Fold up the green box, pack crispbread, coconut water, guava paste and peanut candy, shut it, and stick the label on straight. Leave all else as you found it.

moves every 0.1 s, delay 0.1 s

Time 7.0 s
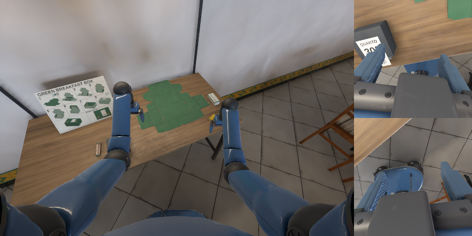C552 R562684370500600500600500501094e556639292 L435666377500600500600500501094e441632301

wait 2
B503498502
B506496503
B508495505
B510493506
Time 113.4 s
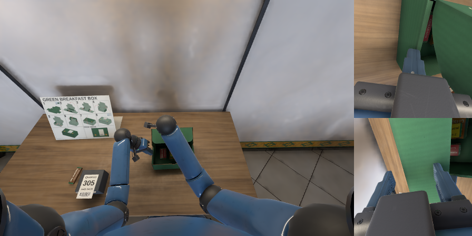C552 R487661352498592540506540409070e531645273 L461697340547588503588453505000e443651259

R502528474493500500500
R502531474
R501534476
R501535481
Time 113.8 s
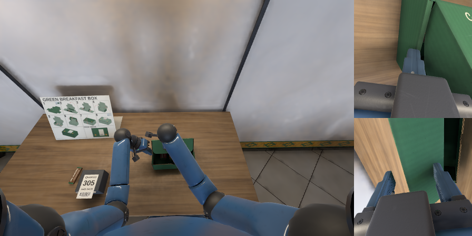C552 R487674341498594534506534406070e536649265 L461697340547588503588453505000e443651259

R501533486502500500500
R501529491505500500500
R501526494507500500500
R500523494508500501524
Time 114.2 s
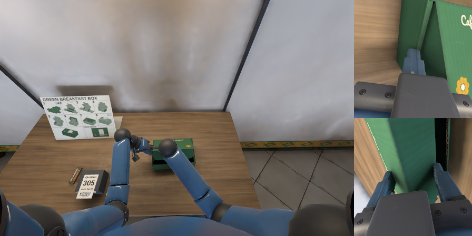C552 R488687336498592539506539408071e542651256 L461697340547588503588453505000e443651259

R501520488504500500500
R501516482498500500500
R501514482493500500500
R501516485491500500500
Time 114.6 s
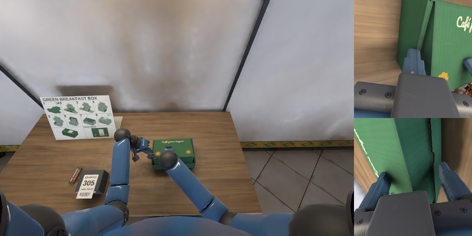C552 R488694329498592539505539408094e546652251 L461697340547588503588453505000e443651259

R501517490491500499500
R500516493491500499500
R500510496494500500500
hold
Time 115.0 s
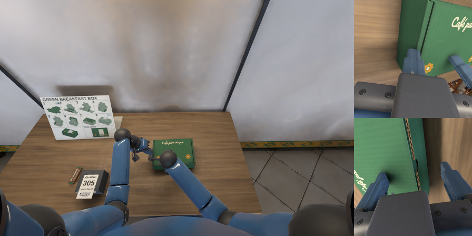C552 R488700326498596528506528404094e545652252 L461697340547588503588453505000e443651259

hold
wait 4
R499501502
hold
R500500501
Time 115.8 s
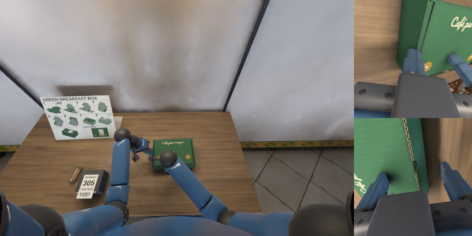C552 R488700326498596528506528404094e544652253 L461697340547588503588453505000e443651259

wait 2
R508483499501496498500 L493487499
R519468497502492496500 L487474499
R537472493504487493500 L490480500
R553482490507481490500 L497493499
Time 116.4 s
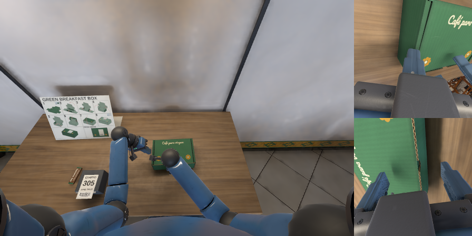C552 R494691325499595530515530406094e549653248 L457691339547588503588453505000e442651259

R560486489508479489500
R560487489508479489500
R560487490508478489500
R555487491507480489500
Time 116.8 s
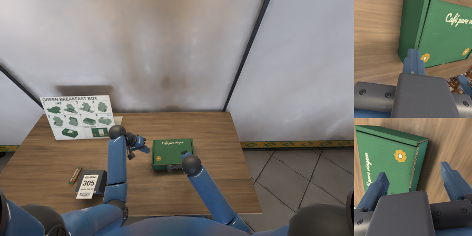C552 R520685320502591542548535420094e562651229 L457690339547588503588453505000e442651260

R533492494504488493500
R511498498502496497500
hold
hold
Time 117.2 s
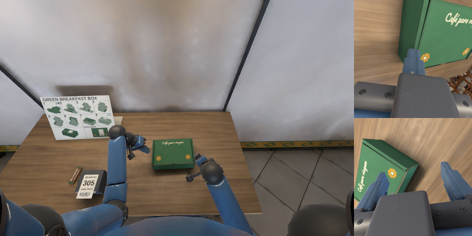C552 R532682318503588547563535431094e564649221 L457690339547588503588453505000e442651260

hold
hold
R501500499
R501500499 L501499500
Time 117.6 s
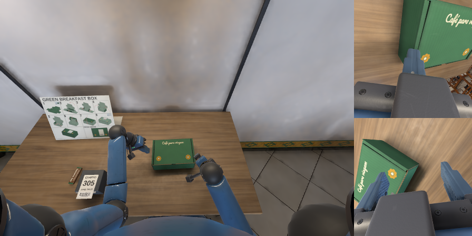C552 R532682318503588547563535430094e564649221 L457690339546588503588453505000e442651260

hold
hold
hold
B499500503
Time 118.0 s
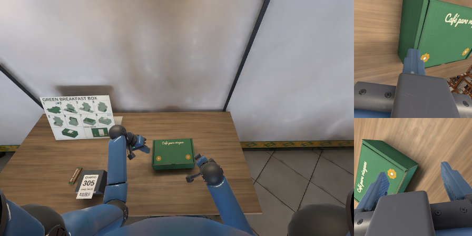C552 R532682318503588547563535430094e564649220 L457690339546588503588453505000e442651260

B495500513
B490500527
B485501540
R499498497 B481501551
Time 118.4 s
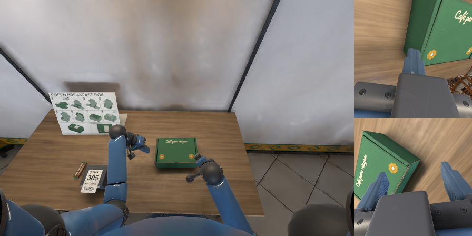C552 R532683318503588547563535430094e564649220 L457690339546589503588454505000e442651259

B477500561
B475500568
B474500571
B474500571
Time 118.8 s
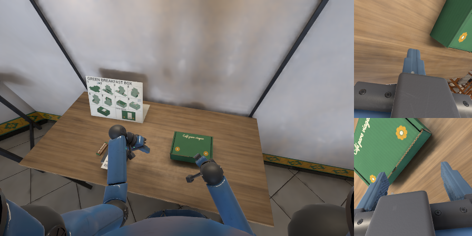C552 R532682318503588547563535430094e564649221 L457690339547588503588453505000e442651260

B475500569
B477500564
B480500556
B484500546
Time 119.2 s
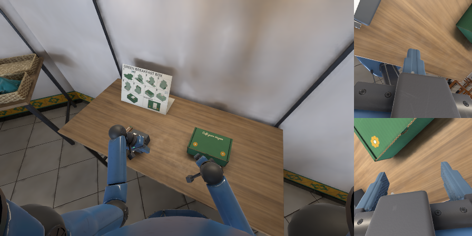C552 R532682318503588547563535430094e564649221 L457690339547588503588453505000e443651260

B488501533
B493501519
hold
hold
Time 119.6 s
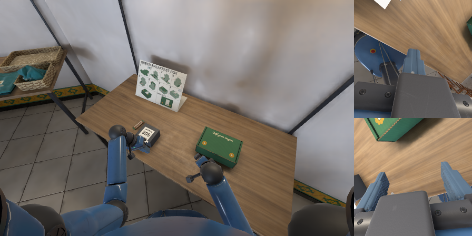C552 R532682318503588547563535430094e564649221 L457690340547588503588453505000e442651260

hold
hold
hold
hold
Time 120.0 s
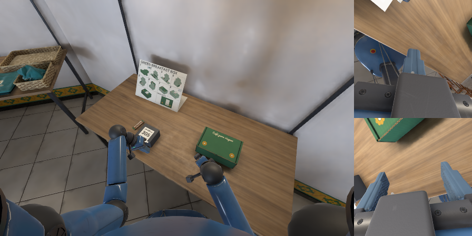C552 R532682318503588547563535430094e564649220 L457690339546588503588453505000e442651259

L485495509500493489540
L470491520499487478500
L463489524499485475500
L462488524499484475500
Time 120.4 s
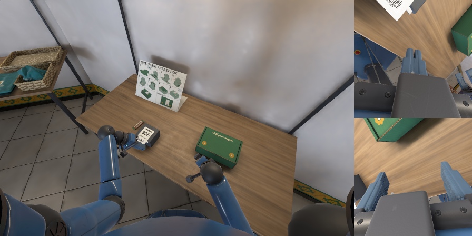C552 R532682318503588547563535430094e564649220 L447687346567574511571432518016e436650265

L463488524499484475500
L463487523499484476500
L462487523499484476500
L464488522499486477500
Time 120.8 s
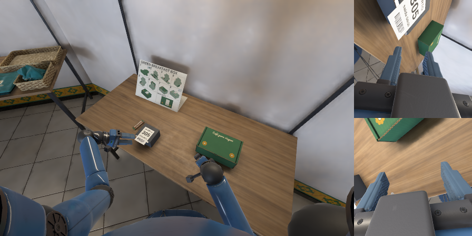C552 R532682318503588547563535430094e564649221 L430681357585544529534412533040e424645274

L478493514500491486500
hold
hold
hold
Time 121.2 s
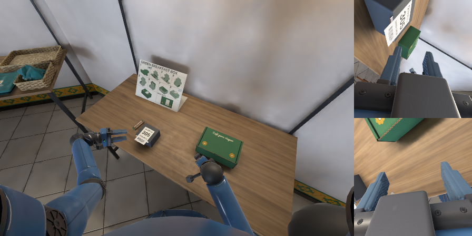C552 R532682318503588547563535430094e564649220 L424679360587533536520408535040e420643276

L501499499
hold
L501509501
L505525503
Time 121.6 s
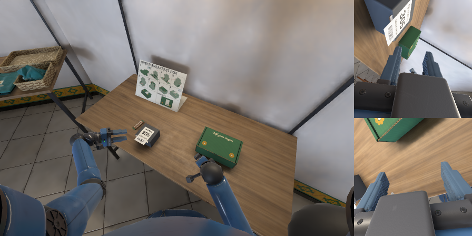C552 R532682318503588547563535430094e564649221 L424681360587533536520409535040e420643277

L508533504499500500500
L509533504
L510526505
L513515506
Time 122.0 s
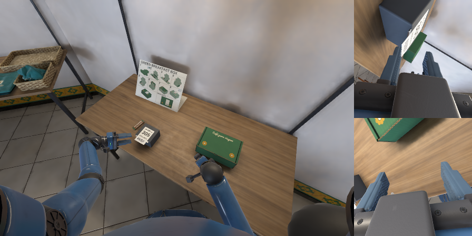C552 R532682318503588547563535430094e564649220 L428694362587533536520409535040e418639282

L514508506
L514505506
L511503504
L505502502
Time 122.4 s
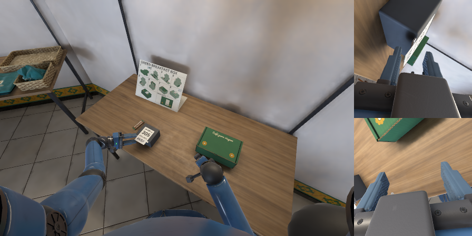C552 R532682318503588547563535430094e564649220 L434697365587534536520409536040e420639284

hold
hold
L500499500500500500460
hold
hold
